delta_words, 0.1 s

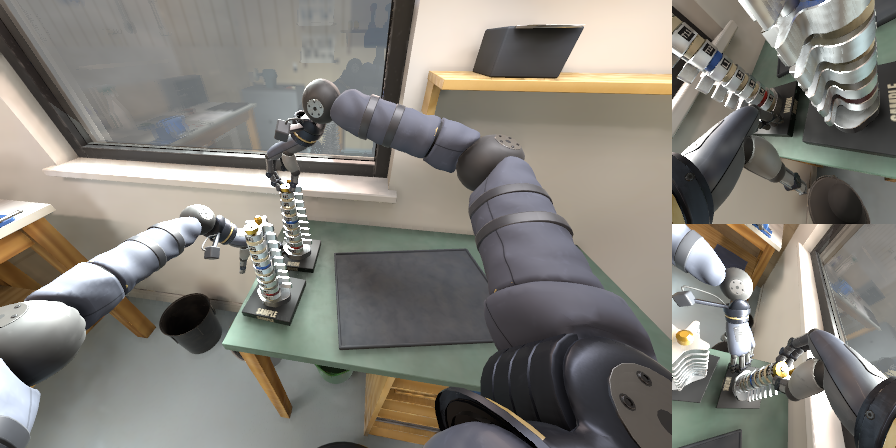R -125 279 498, 0 100 1, -89 0 45, 19, tips 15 30 124, 24 65 125, 6 65 125, -9 40 61, -20 39 55. L -222 517 452, 2 100 2, -91 2 -42, 96, tips 15 12 123, 21 -104 125, 4 -107 125, -12 -107 122, -28 -104 102. Base. Head -29 39. Camera 551, 0 63 78, 100 0 0

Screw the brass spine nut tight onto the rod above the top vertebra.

R away 1 cw 7 close 15t501508498i500496499m500496499r500500499l500500499 L down 6 tipnear 1 tipleft 1t500500501i500498500m499500501l500499500 B500500500 E500500
